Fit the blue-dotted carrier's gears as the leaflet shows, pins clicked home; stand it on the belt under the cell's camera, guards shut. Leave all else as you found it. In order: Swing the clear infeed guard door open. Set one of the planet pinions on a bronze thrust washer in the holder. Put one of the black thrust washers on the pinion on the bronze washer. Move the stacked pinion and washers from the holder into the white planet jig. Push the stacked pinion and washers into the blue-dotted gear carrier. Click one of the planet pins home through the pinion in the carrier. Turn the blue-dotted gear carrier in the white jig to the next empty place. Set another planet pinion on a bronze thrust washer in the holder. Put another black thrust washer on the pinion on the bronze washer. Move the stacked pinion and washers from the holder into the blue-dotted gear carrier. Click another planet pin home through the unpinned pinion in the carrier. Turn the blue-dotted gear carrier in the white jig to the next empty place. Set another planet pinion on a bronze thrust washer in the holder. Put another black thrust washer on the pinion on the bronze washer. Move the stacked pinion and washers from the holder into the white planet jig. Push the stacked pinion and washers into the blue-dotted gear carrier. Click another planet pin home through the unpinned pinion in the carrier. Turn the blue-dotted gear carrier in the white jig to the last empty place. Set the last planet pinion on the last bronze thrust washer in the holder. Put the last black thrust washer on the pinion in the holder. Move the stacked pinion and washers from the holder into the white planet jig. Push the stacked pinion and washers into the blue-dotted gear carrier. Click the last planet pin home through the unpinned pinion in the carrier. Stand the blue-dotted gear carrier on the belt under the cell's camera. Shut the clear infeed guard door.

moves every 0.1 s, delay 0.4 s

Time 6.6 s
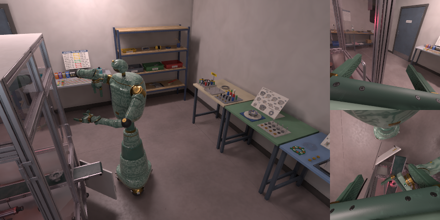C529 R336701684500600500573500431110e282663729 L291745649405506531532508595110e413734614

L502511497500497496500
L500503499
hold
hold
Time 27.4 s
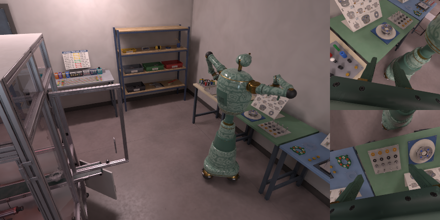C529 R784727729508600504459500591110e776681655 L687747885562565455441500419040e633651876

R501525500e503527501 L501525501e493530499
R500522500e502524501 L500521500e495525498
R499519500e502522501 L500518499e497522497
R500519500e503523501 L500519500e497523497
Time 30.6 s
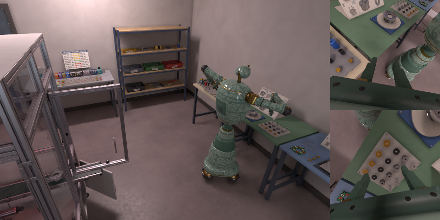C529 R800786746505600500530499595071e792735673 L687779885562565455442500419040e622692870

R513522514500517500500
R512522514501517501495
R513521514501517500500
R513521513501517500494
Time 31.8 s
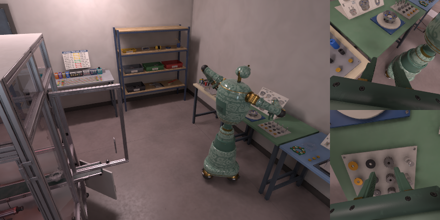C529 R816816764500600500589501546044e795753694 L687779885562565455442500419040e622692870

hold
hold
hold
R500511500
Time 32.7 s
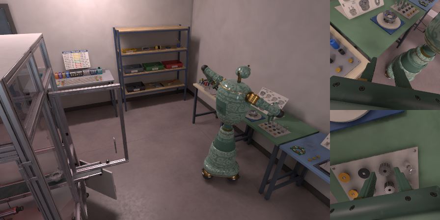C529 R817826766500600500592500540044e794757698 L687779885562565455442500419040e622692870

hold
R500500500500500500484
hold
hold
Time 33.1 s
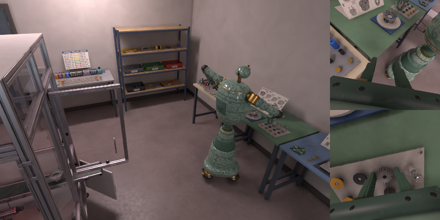C529 R818832766500600500592500540044e792760699 L687779885562565455442500419040e622692870

hold
R500497500500500500495
R499486500
R497476499
R487477495
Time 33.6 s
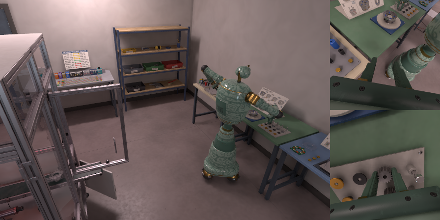C529 R818832766500600500592500540032e792760699 L687779885562565455442500419040e622692870

R475484490
R465492486
R458497483
R455499482e489505477
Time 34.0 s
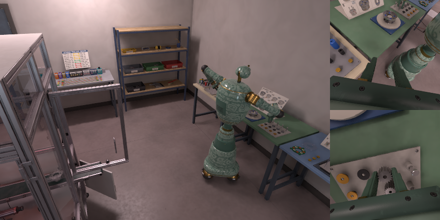C529 R817825765501600500592500540032e794758698 L687779885562565455442500419040e622692870

R457500483
R470506488
R483511494
R492508498
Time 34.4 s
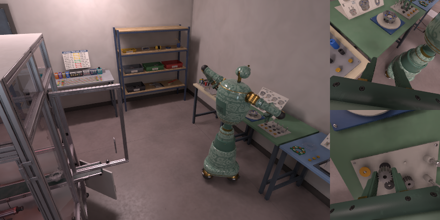C529 R801822759501600500592499540032e792756689 L687779885562564455442500419040e622692870

hold
R499500499
hold
hold
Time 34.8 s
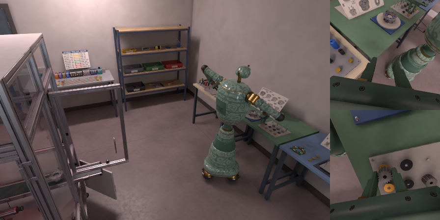C529 R790825755500600500592500540032e788759683 L687779885562565455442500419040e622692870

R501503499
R501507498
R501508498
R500506499500500500511
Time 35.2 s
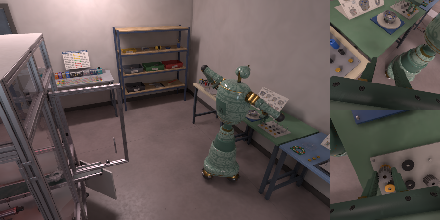C529 R789825755500600500592500540032e788759682 L687779885562565455442500419040e622692870

hold
hold
hold
R502486501
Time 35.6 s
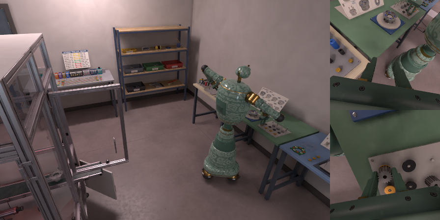C529 R790828754500600500592500540037e787760682 L687779885562565455442500419040e622692870

R506475503
R521480510
R535494516
R531506515
R520513509
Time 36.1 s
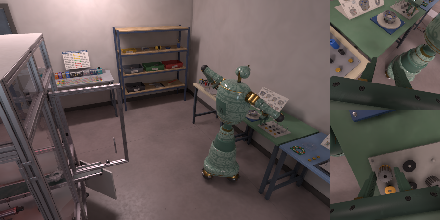C529 R790827754500600500592500539043e788759682 L687779885562565455442500419040e622692870

R508510503
hold
hold
hold
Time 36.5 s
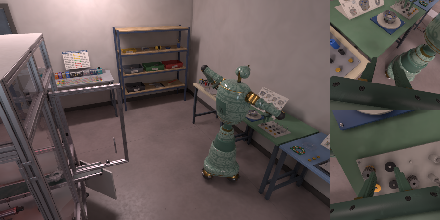C529 R801823760500600499592501539043e791757688 L687779885562565455442500419040e622692870

R501508499
R501515498
R500514499
R500508499
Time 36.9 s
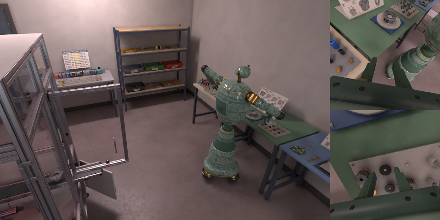C529 R803825760500600499592500540043e791758690 L687779885562565455442500419040e622692870

R500503500
hold
hold
R500499499500500500485
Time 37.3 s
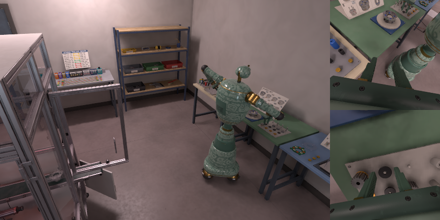C529 R804830760500600499592501540043e790760690 L687779885562565455442500419040e622692870

hold
R500500500
hold
R500498500
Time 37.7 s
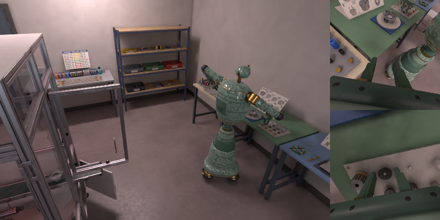C529 R804831760500600500592500540043e790760690 L687779885562565455442500419040e622692870

R500487500
R499476499
R492476497
R483483494
R474490490e495501486
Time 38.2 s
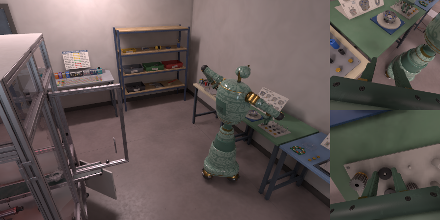C529 R804831760500600500592500540032e790760690 L687779885562565455442500419040e622692870

R469497488
R475502490
R485505494
R493505498
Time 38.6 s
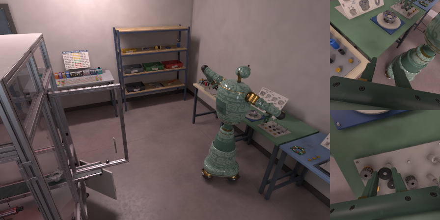C529 R800822759500600500592500540032e791756687 L687779885562565455442500419040e622692870

hold
hold
R500499500
R500500500
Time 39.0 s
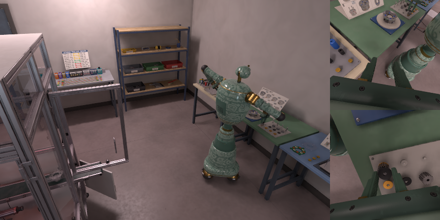C529 R790822755500600500592500540032e789758682 L687779885562565455442500419040e622692870

R501503499
R501506498500500500510
hold
R500501500
hold
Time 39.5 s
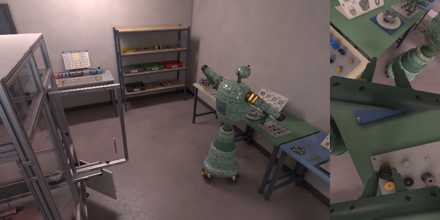C529 R790823754500600500592500540032e788758682 L687779885562565455442500419040e622692870

R500501500
R500506500
R500512500
R500515499
R499514499
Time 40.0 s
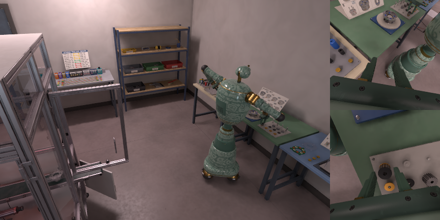C529 R790824754500600500592500540042e788759682 L687779885562565455442500419040e622692870

R500509500
R500503500
hold
hold
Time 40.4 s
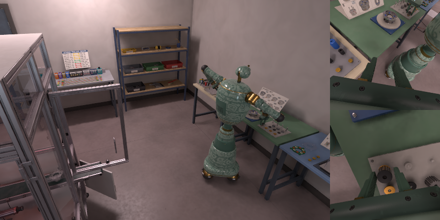C529 R790829754500600499592500540042e787761683 L687779885562565455442500419040e622692870

R499500499500500500483
hold
R500499500
hold
R500496500
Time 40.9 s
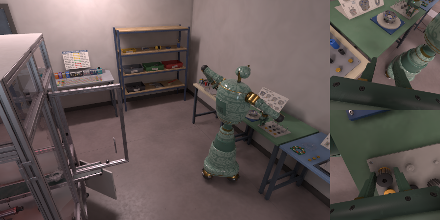C529 R790831754500600500592500540042e787762683 L687779885562565455442500419040e622692870

R500491500
R500490500500500500490
R500494500
hold
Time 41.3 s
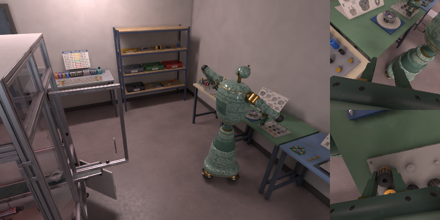C529 R790831754500600500592500540032e787762683 L687779885562565455442500419040e622692870

hold
R501495515
R502492531e513497529
R503494544e517494543
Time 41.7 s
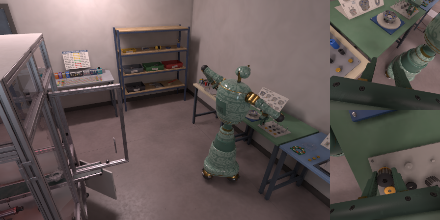C529 R790828754500600500592500540032e787760682 L687779885562565455442500419040e622692870

R504497551e515495549
R504498553e511495552
R504499552e507494552
R504499548e502496546
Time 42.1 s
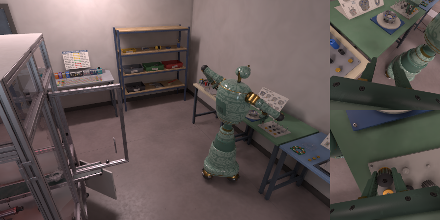C529 R790827760500600499592501540032e790760689 L687779885562565455442500419040e622692870

R503499542
R502501528
R501503515
R500503506
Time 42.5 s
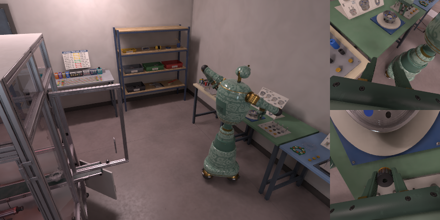C529 R792826782500600499592501540032e795758711 L687779885562565455442500419040e622692870

R500500501
hold
hold
R500504500
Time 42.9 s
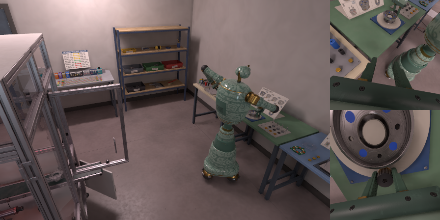C529 R793827796500600499592501540032e793758725 L687779885562565455442500419040e622692870

R499508500
R499507500
R499504500501501500511
R500502500
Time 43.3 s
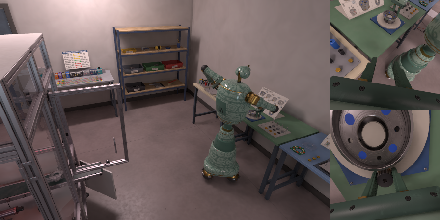C529 R793827796500600499592500540032e793758725 L687779885562565455442500419040e622692870

R500501500500500500500
hold
hold
hold
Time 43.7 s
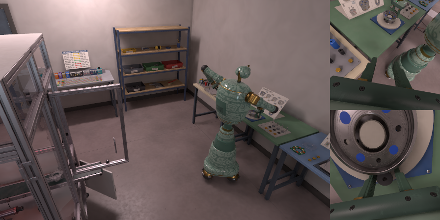C529 R792830796500600500592500539043e792759725 L687779885562565455442500419040e622692870

R504500487502500500500
R508499476503500501471
R507499480
hold
hold
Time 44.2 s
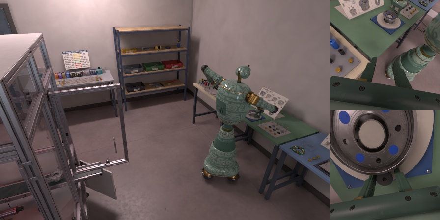C529 R792830796500600500592500539043e792760725 L687779885562565455442500419040e622692870

hold
R498500505
R496500511
R494500515
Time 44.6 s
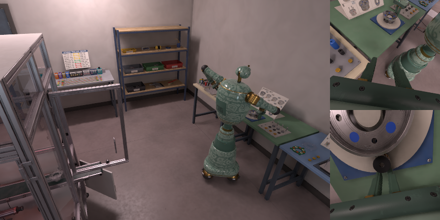C529 R795830790499600503592500539014e794759717 L687779885562565455442500419040e622692870

R493500515
R493500515
R494500513501500500500
R496500508506500502500
